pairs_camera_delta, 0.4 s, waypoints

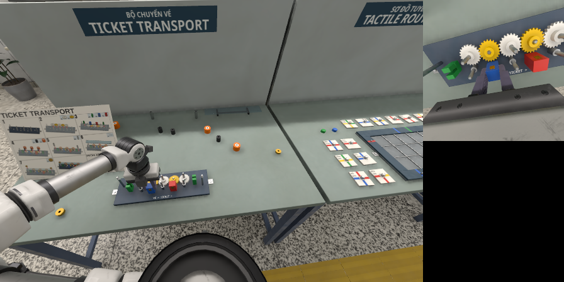R -245 181 661, 0 69 72, 99 -9 9, 25. Base. Camera 1471, 0 -69 -72

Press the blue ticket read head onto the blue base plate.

position x=-1 y=+8 z=+8 rotation rx=-0.1 ry=-0.1 rz=+0.0 grip=-25 | base forward=+0 left=+0 turn_left=+0.0
